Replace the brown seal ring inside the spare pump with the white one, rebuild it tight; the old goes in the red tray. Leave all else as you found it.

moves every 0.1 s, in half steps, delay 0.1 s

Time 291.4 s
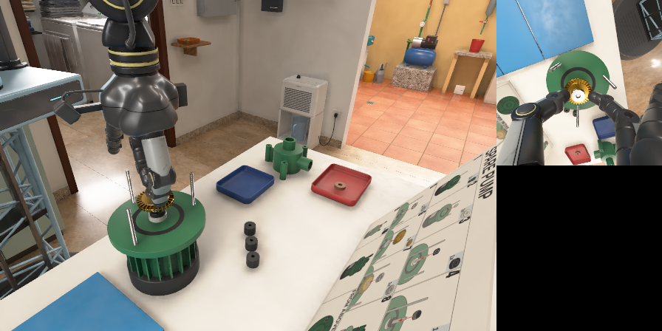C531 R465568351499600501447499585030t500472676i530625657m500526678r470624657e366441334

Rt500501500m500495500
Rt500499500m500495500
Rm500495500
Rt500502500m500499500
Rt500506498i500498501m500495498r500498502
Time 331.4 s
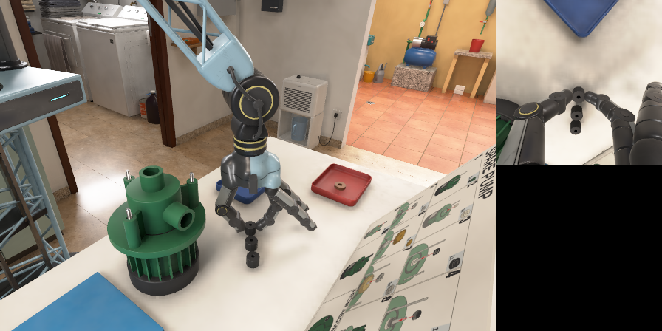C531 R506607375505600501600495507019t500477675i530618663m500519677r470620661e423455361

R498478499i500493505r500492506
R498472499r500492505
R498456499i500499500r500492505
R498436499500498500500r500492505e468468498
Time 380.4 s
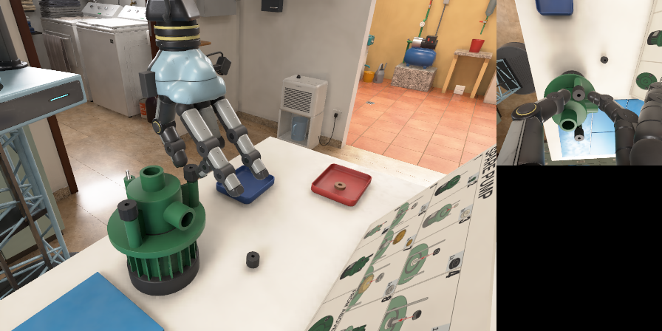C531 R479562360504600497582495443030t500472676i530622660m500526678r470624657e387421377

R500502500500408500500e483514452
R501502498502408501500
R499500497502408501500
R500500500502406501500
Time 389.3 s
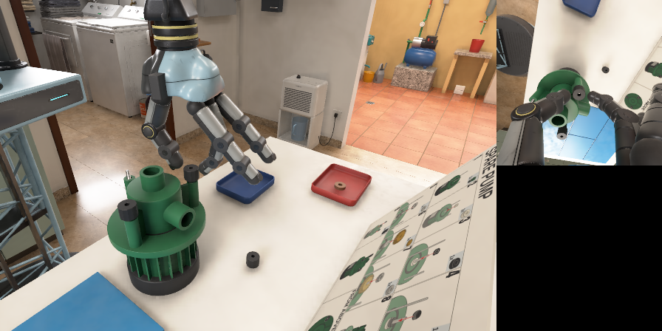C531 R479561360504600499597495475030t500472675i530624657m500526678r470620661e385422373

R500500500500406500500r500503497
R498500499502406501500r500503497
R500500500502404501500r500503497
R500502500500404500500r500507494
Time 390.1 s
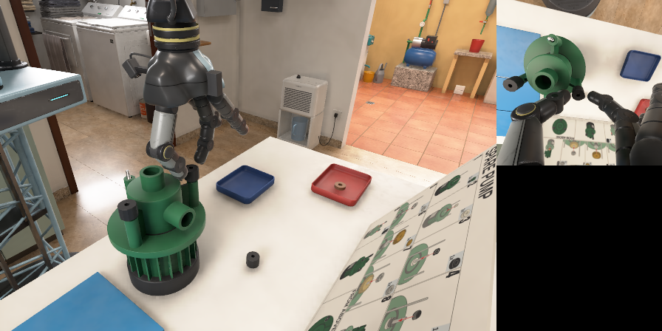C531 R479561360502600504540496591030t500472675i530624657m500526678r470624658e379431352

R500502500500404500500e494540446
R499502502500402500500
R500506500500402500500
R500508500500424500500
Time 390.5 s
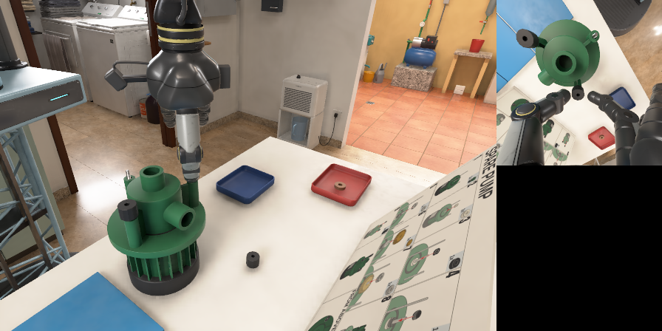C531 R479562360499600504471496595030t500472675i530624657m500526678r470625657e378439340

R502504501500462500500
hold
hold
hold
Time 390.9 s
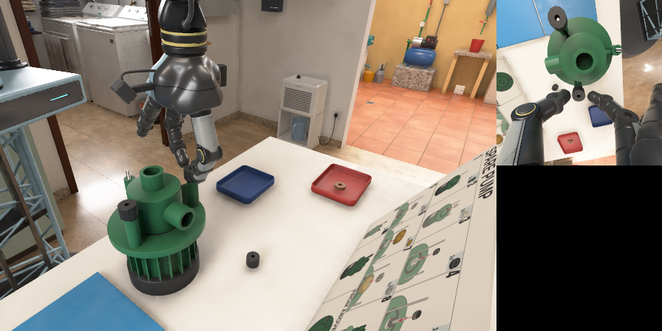C531 R479563360497600504439496579030t500472675i530624657m500526678r470625657e378444336

Rt500503500m500496500
Rt500504500m500495500
Rm500495500
Rt500504500m500495500
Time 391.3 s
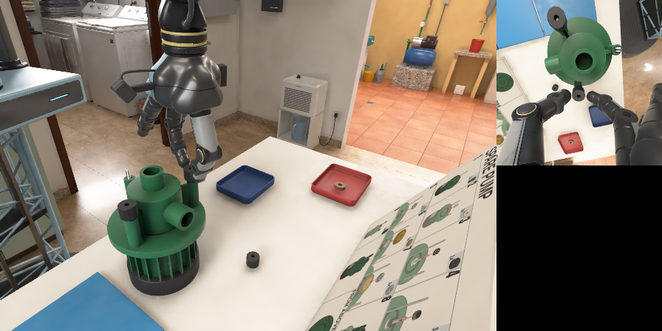C531 R479562360497600503440496580026t500474675i530624657m500523678r470625657e378444336

Rt500499500m500499500
Rt500503499i500498501m500494498r500499501
Rt500508497i500494505m500487495r500495504
Rt500512496i500493506m500482493r500491507
R500500500500522500500i500492506r500492507
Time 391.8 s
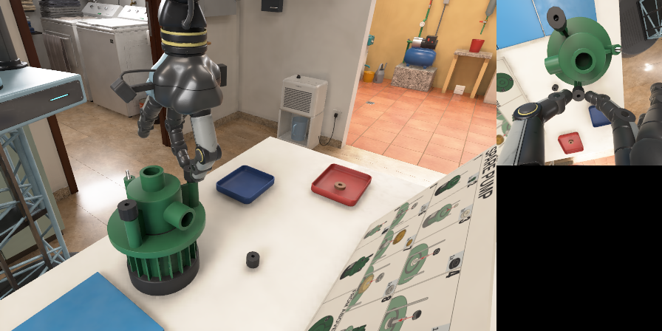C531 R479563360497600503440496580021t500476675i530621660m500520678r470621660e378444336

R499500502500560500500i500492506r500492506e502480523
R499500502500588500500i500492506r500492506
R500500500500596500500i500492505r500492505
R500500500500598500500i500492505r500492505
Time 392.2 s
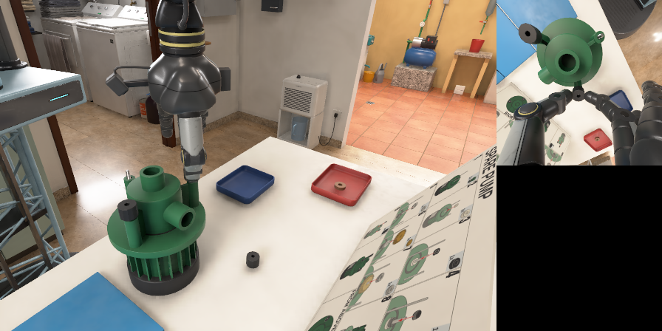C531 R479563360499600504481496598020t500476675i530612667m500519678r470612667e378440340

R499500502500598500500i500492505r500492505
R499500502500598500500i500492505r500492505e508466550
R500500500500598500500i500492504r500493504
R498500499500598500500
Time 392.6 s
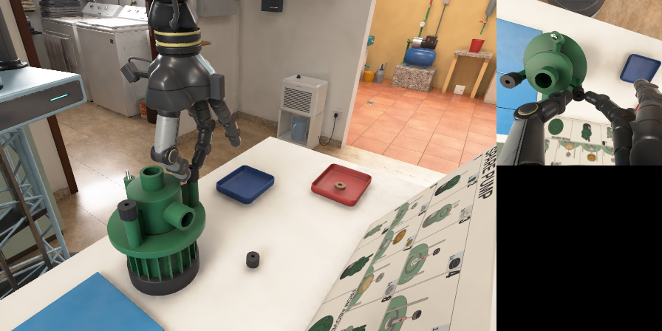C531 R479563360502600504551496586020t500476675i530602673m500519678r470602673e380431352

R500500500500598500500i500496502
R500500500500596500500i500496502
R498500499500594500500
R497500501500594500500e512482545
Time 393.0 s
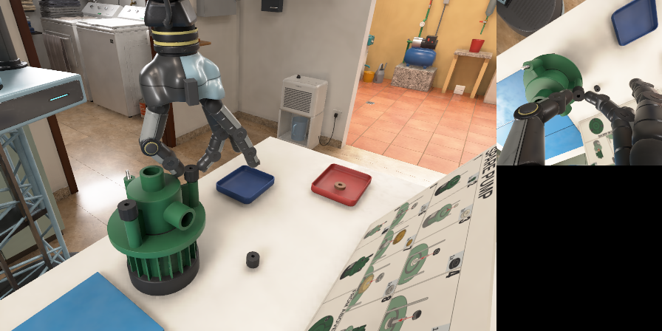C531 R479563360504600502594495532020t500476675i530596676m500519678r470599675e383425363

R497500501500594500500
R498500499499594502500
R499500502499592502500
R500500500498592499500
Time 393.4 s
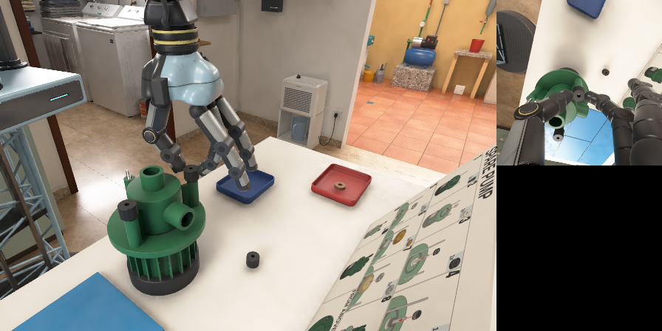C531 R479563360504600499594496465020t500477675i530595677m500520678r470599675e386422373

R497500501498592499500e514492537
R497500501496590498500
R497500501495584497500
R499500502490580498500
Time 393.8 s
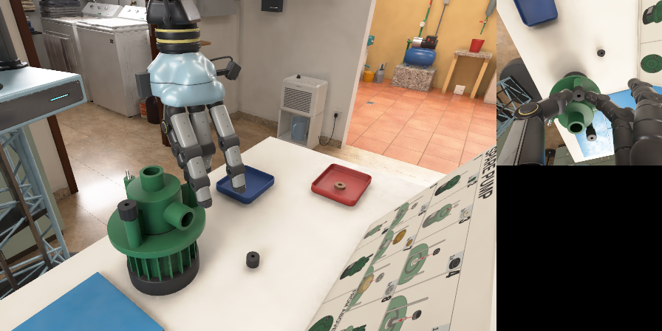C531 R479563360503600495552494415020t500477675i530595677m500520678r470599675e389420381

R499502502490580498500
R499500502492582498500
R500500500494584499500e523504526
R500502500496588503500
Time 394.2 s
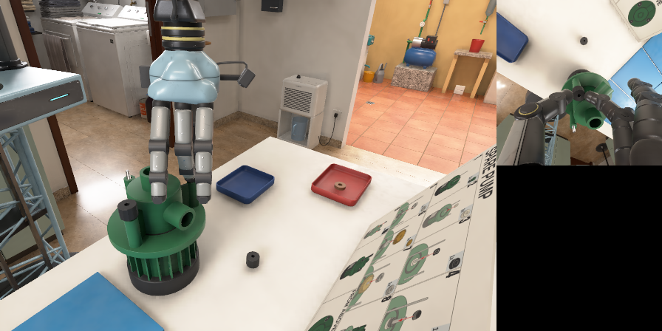C531 R479562360500599489496489401020t500477675i530595677m500520678r470599675e393419390

R500502500497592501500
R501502498497596501500
R501502498500598500500
R499502497500598500500e523510508
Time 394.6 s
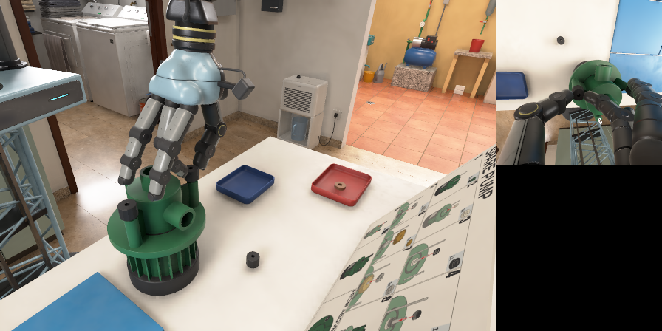C531 R479562360492599490434488426019t500477675i530595677m500519677r470599675e398421394

R499502497500598500500
R499502497501598498500
R499502497501588494500
R496502498500554496500
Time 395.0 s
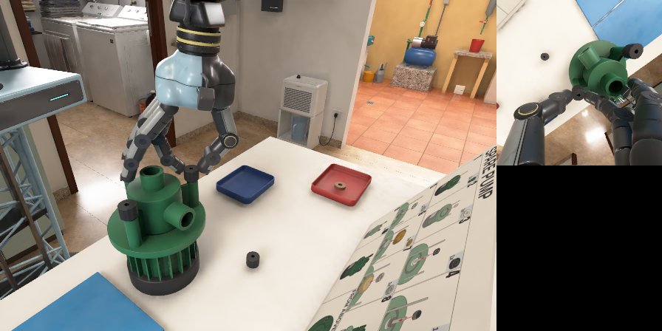C531 R479562360489599498401489487018t500476675i530595677m500518677r470599675e402423397

R498502499501520498500
hold
hold
Rt500508498m500490497r500499500
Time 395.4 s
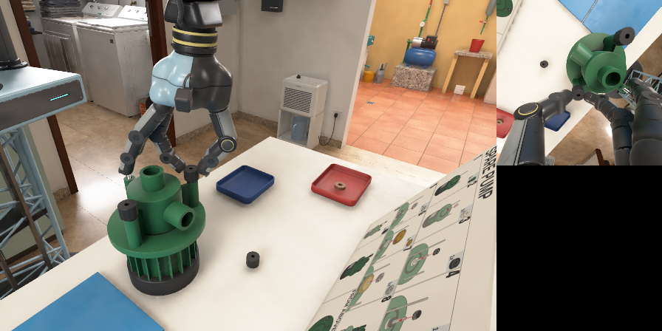C531 R479562360491600500400491503018t500476675i530595677m500518677r470599675e402422398

Rt500502499m500497499
R498502499500496500500t500499500m500501500r500501500
R498500499500490500500r500501500
R500498500498458504500t500499500m500501500
R500494500499422506500m500501500e494500489
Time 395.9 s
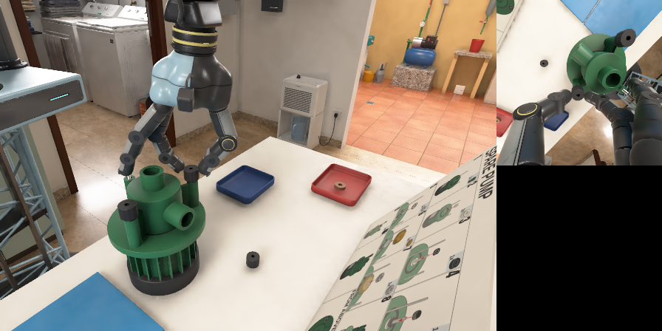C531 R479562360491600500400491497022t500474676i530595677m500519677r470599675e402422398

R500494500499402506500t500498500m500503500
R500496500499400502500
R499498502500400500500i500514493m500504500r500511493
R499500502500400500500i500519489m500504500r500514491
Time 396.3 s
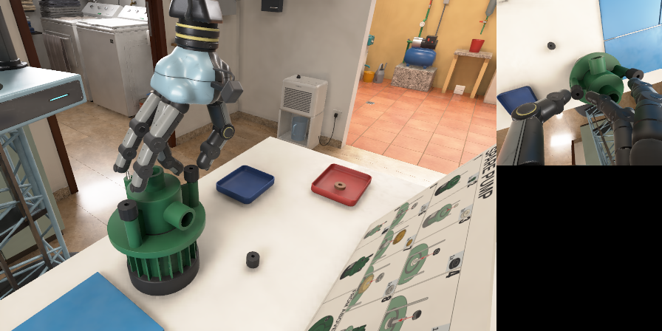C531 R479561360491599492426487434026t500472676i530595676m500522677r470599675e400422396

R497500501500400500500i500522486r500515490e470488479
R497500501503402499500i500515489r500515489
R498500499504410500500i500512491r500512491
R500500500504416500500i500508494r500509493
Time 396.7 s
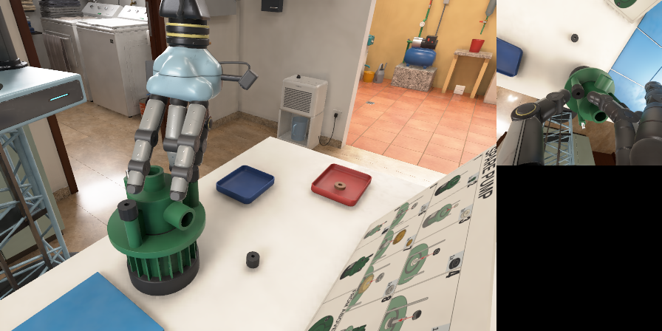C531 R479562360498599488488488402030t500472676i530618662m500525677r470618663e394419392

R500500500506420501500
R499498497510422502500
R500498496512422503500
R501500498508418502500i500501499e482508454
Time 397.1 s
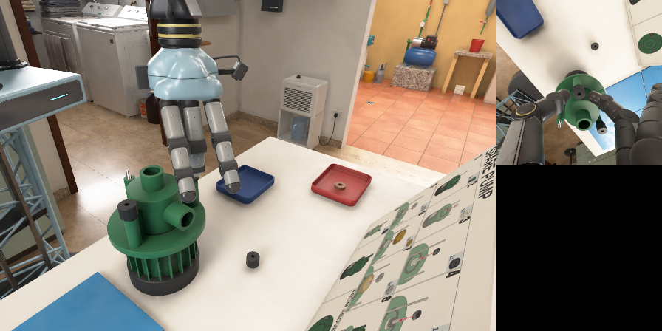C531 R479561360503600493545493411030t500472676i530624658m500525677r470624657e390419386

R500500500504414502500
R500500500502410501500
R502500501502408501500
R500500500502408501500i500502498
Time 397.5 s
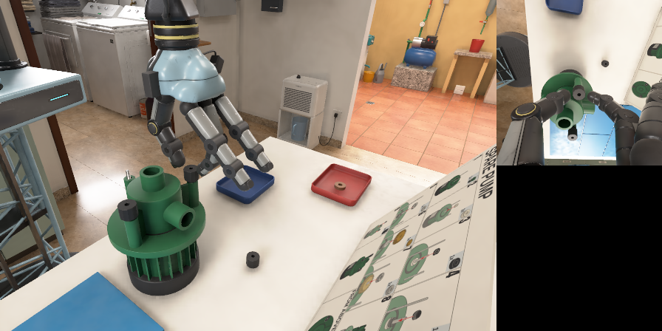C531 R479561360504600498589495455030t500472676i530623658m500525677r470624657e387420378

R498500499502410501500e483514452
R498500499502408501500
R501500498502406501500
R500502500500406500500
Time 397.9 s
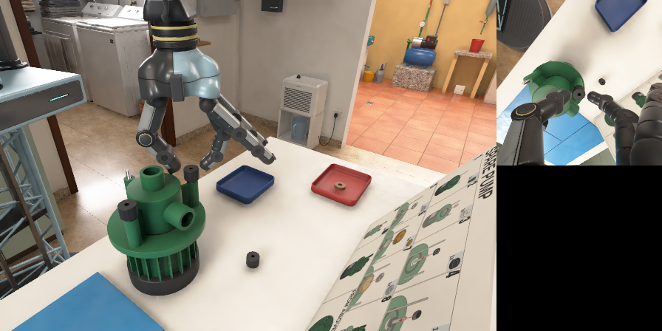C531 R479561360504600501598496521030t500472676i530623659m500525677r470624657e383423369

R500502500500404500500e485524447
R499500502503404499500
R501500498502402501500
R501500498500402500500
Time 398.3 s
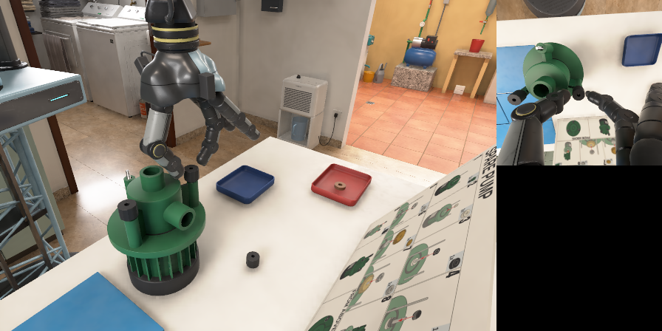C531 R479561360503600504561495579030t500472676i530623659m500525677r470624657e380428358

R502500501500400500500e492536441
R500500500500400500500
R498506499502400501500
R499510502502406501500
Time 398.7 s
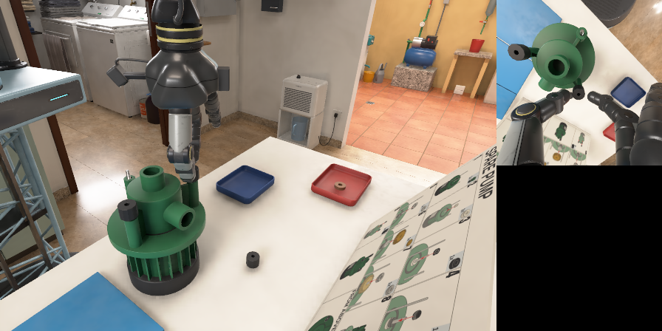C531 R479561360500600504492496600030t500472676i530623659m500525677r470624657e379435346

R502506501500440500500
R501502498
R499500502500498500500
hold
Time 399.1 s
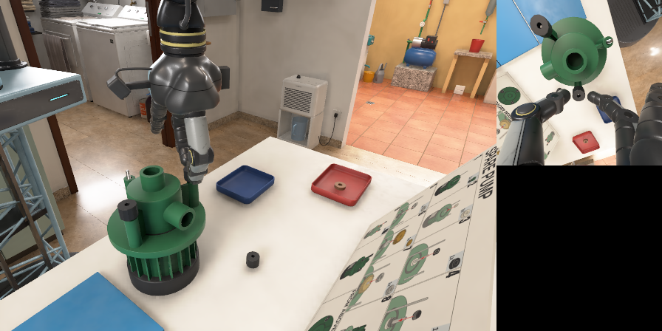C531 R479563360498600504458496590030t500472676i530623659m500525677r470624657e379440339

hold
Rt500501500i500502498
Rt500505500m500496500
hold
hold
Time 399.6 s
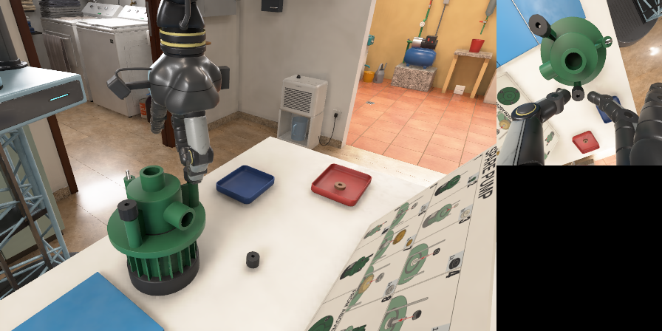C531 R479563360498600504458495591029t500473676i530622659m500525677r470624657e379440339

Rt500499500m500496500
hold
Rt500499500m500496501
Rm500496501
Rt500502499m500498499
Rt500506498i500500499m500492496r500498502
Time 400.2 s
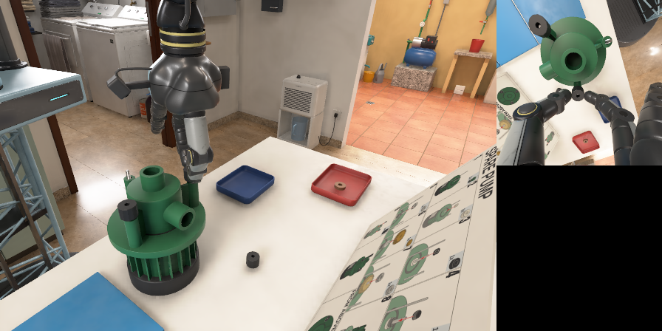C531 R479563360498600504458495591022t500474676i530622660m500519679r470624657e379440339

Rt500511497i500496503m500486494r500494505
Rt500511496i500493506m500484493r500491508
R500498500500506500500t500511497i500494505m500484494r500492507
R500500500500538500500i500495503r500492506
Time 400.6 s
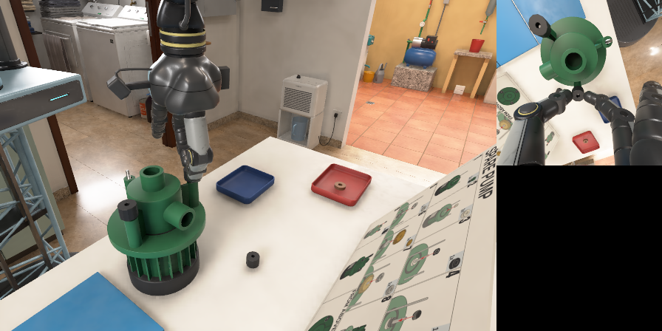C531 R479563360498600504458495591018t500476675i530614666m500518677r470618663e379441339

R500500500500576500500i500495503r500492506e504472535
R500500500498594499500i500497502
R500500500498598499500
R500500500500598500500
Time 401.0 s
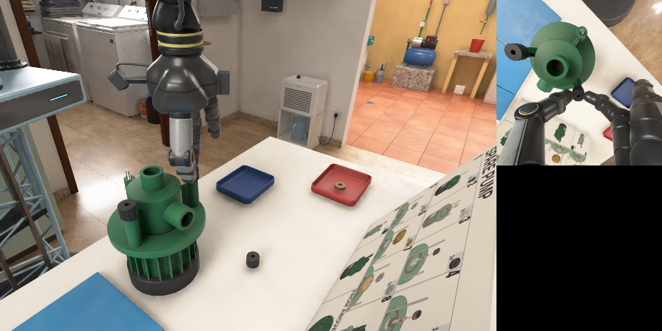C531 R479563360501600504510496599018t500477675i530605672m500518677r470609670e379435346

R500500500500598500500e508470548
R498500499500596500500
R498500499500596500500
R498500499500596500500
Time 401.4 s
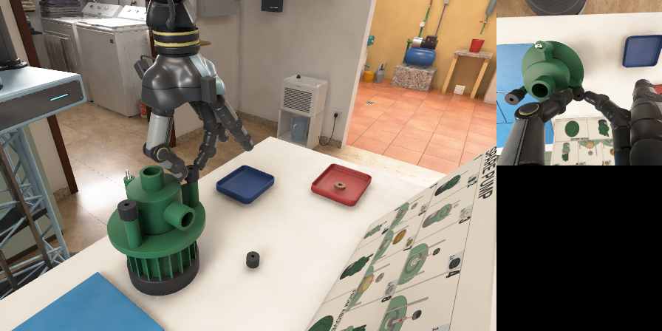C531 R479563360503600503572495569018t500477675i530606672m500518677r470609670e381428357

R498500499499596502500
R498500499499596502500
R498500499500594500500e513486543
R498500499500592500500
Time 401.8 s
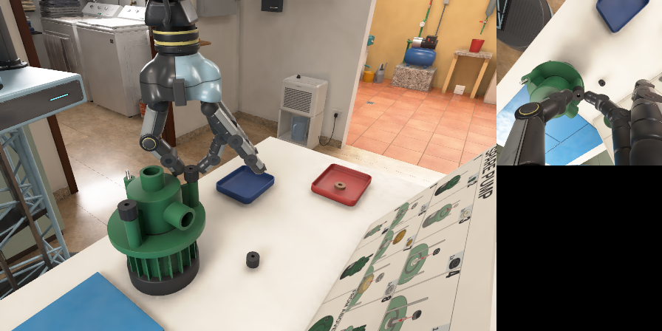C531 R479563360504600501600496505018t500477675i530606672m500518678r470609670e384424368

R498500499500592500500
R497500501499592502500
R497500501497592501500
R497500501496588498500
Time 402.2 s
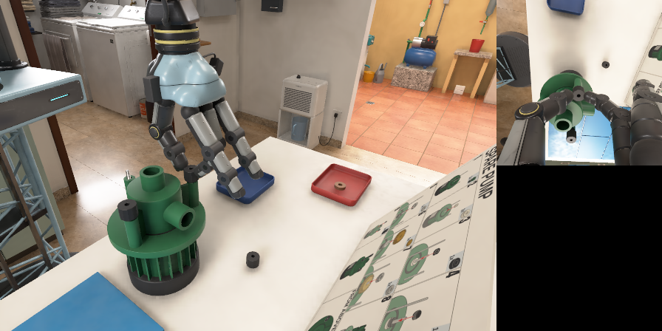C531 R479563360504600498581496442018t500477675i530606672m500518678r470609670e387421377

R497500501495584497500e512492536
R497500501493580497500
R499502502492578498500
R498500504490578498500
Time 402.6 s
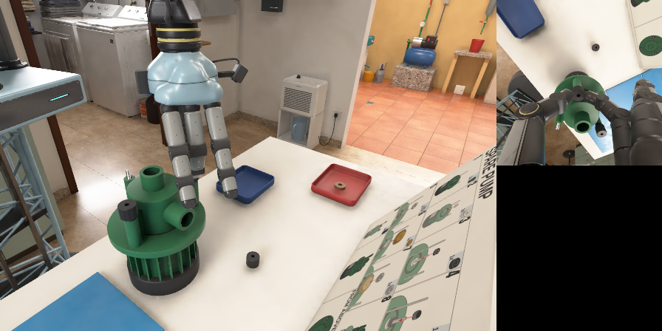C531 R479563360503600492533492406018t500477675i530606672m500518678r470609670e390420385

R499500502491582500500
R499500502496588500500
R500502500497592501500t500511496i500502499m500482493r500499500e527510517
R500502500499594502500
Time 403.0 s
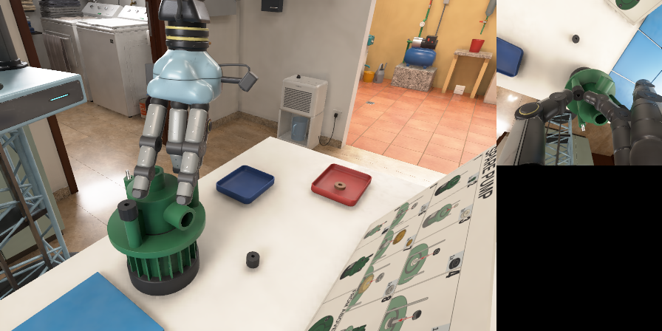C531 R479562360497599488473488405017t500477675i530606672m500518678r470609670e395420393

R501502498499596502500
R498502499499598502500r500495503
R498502499500598500500r500493504
R499502497500598500500
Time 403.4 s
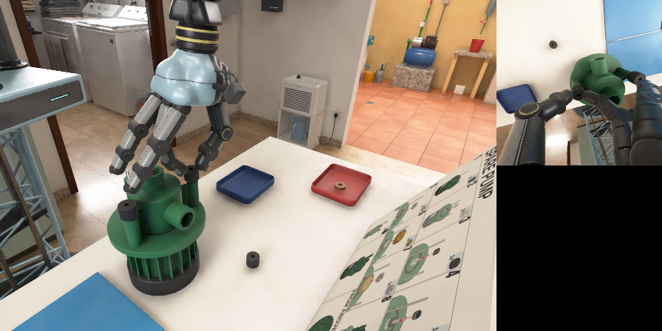C531 R479562360490599493418488445017t500477676i530607671m500517677r470605672e400422396

R501504494500570500500t500509497i500501499m500491497r500497501
R502506492500532500500t500505499i500504497m500499501r500501499
R498508495t500503499i500505496m500498500r500505497
Ri500504497r500507496
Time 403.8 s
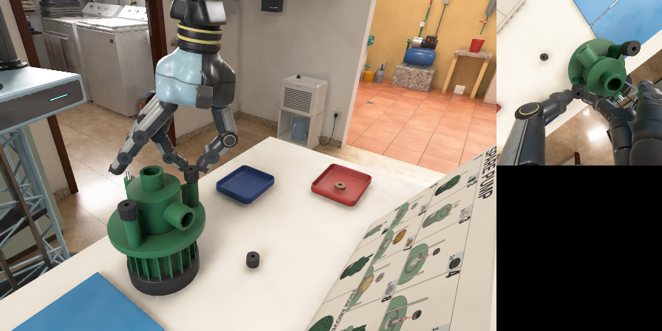C531 R479562360488599498402488482012t500478675i530609669m500513676r470601673e403423398

Rt500504499r500507495
R498508495499520497500i500499500r500506496e496500494
R498508495499548493500
R497508496501546494500
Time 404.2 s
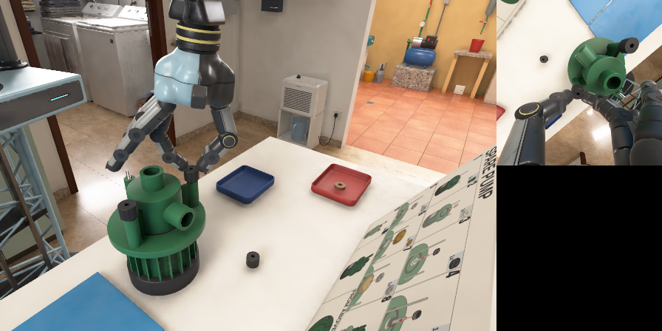C531 R479562360489599499401489492012t500477675i530611668m500513675r470609668e403423398

R498508499i500501499r500502499
R500508500500504500500
hold
Rt500503499i500501500m500498500
Rt500501500m500499500
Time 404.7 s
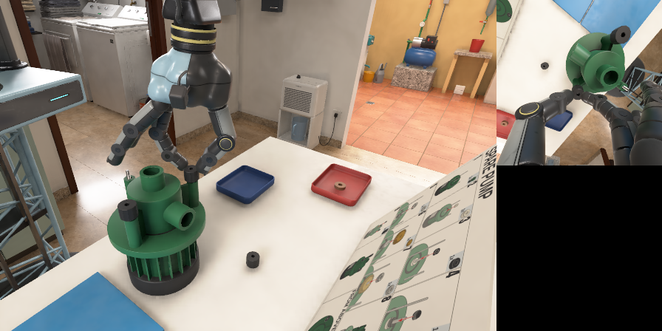C531 R479561360491600500401491508013t500478675i530612667m500513676r470612667e402422398

R498510499500498500500t500499500i500499500m500499500
Rm500501500
Rt500499500i500499500
R500508500500498500500t500499500m500502501
Rt500497500m500503501
R500500500t500493500i500503499m500510502r500502499
R500490500t500491500i500508495m500515503r500507495
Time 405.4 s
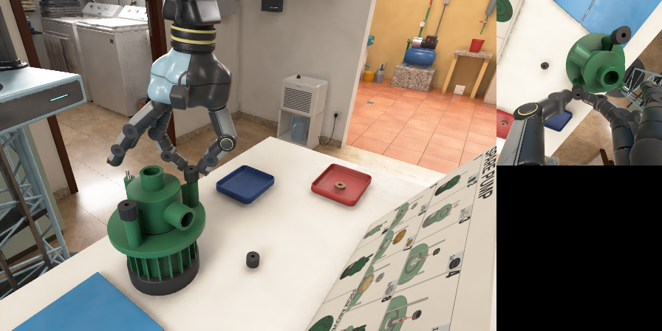C531 R479562360492600500401492507016t500475675i530611667m500514675r470612667e402422398

R503472499500490500500i500510493m500516503r500509493
R505454498501476498500t500498500i500509493m500507501r500509493
R515452496501450498500t500501500i500506495r500507494
R522460495500424500500i500504497m500499500
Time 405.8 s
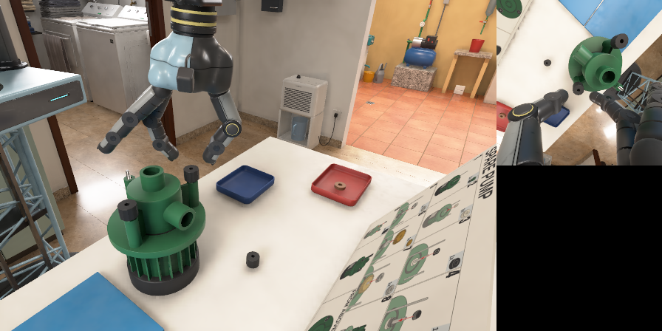C531 R480555359492600499400492495038t500468675i530622660m500529678r470622659e399421399

R529470496500410500500i500502498
R529476496503406499500r500504497
R526482492503406499500i500501499
R526488492501408498500i500504496r500503497e495502473
